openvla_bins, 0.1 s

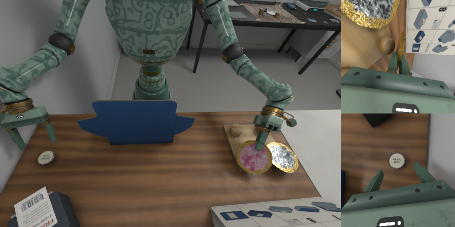R -469 100 537, 10 92 38, -94 21 -27, 84. L 328 125 572, -38 93 1, -19 -7 -98, 7. Base. Camera 1395, 8 -61 -79

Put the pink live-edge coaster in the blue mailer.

128 128 128 128 128 128 194 128 127 127 128 128 129 11 128 128 128
